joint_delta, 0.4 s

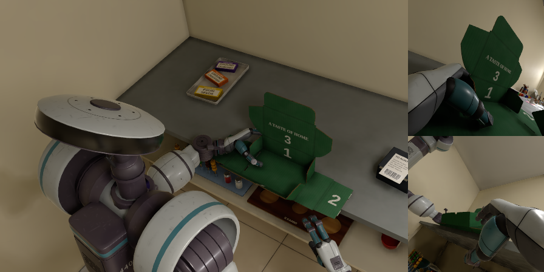R joints 0 18 3 79 136 -79 -114, 481 -183 817, 43 87 -25, 10 24 97, 95, tips 22 0 153, 30 117 155, 6 116 155. L joints 11 21 -7 89 105 -39 -26, 650 133 888, 18 -92 -35, -92 -4 -38, 95, tips 36 -1 152, 29 -115 154, 6 -116 154. Torso joints 565. Base. Camera -254 -645 2215, 44 55 -71, 67 -73 -15

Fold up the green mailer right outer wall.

R540465500398507469435493t500505500i500497500m500498500 L499490508486511485456514t480513496i501499500m500501500 B500500500
